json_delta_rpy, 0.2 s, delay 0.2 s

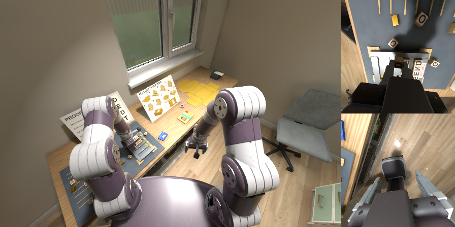R 330 -117 179, 0 0 -100, 0 -100 0, 94. L 361 304 92, -1 1 -100, 75 66 0, 24. Base. Camera 21 6 854, 67 5 -74, 8 -100 0

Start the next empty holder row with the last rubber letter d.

{"left": {"position": {"x": 0.3, "y": -1.3, "z": -14.1}, "rotation": {"roll": -0.2, "pitch": 0.3, "yaw": 0.6}, "grip": 0.13}}
